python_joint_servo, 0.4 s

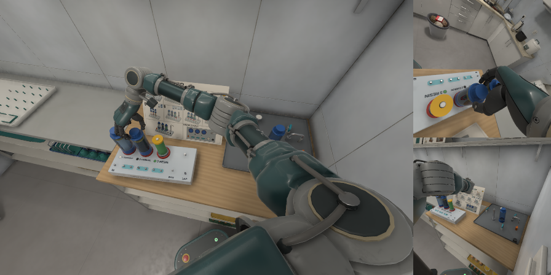R joints 63 14 -59 60 89 -80 -66, 593 49 210, 0 -1 -100, -22 98 -1, 50, tips 15 14 124, 23 79 125, 6 79 125, -10 40 65, -21 40 59. Torso joints 829. Base. Head -27 56. Camera 119 -35 738, 50 -25 -83, -45 -89 0
arm.servo_j([1.103, 0.237, -1.036, 1.048, 1.548, -1.397, -1.159])
arm.gripper.move(0.050)
arm.move_thumb(0.015, 0.014, 0.124)
arm.move_index(0.023, 0.079, 0.125)
arm.move_middle(0.006, 0.079, 0.125)
arm.move_ring(-0.010, 0.040, 0.065)
arm.move_little(-0.021, 0.040, 0.059)
torso.move(0.829)
base.move(0.000, 0.000, 0.000)
head.move(-0.469, 0.973)

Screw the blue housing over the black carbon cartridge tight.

arm.servo_j([1.223, 0.043, -1.074, 0.654, 1.613, -1.694, -1.759])
arm.move_ring(-0.010, 0.040, 0.066)
head.move(-0.468, 0.972)
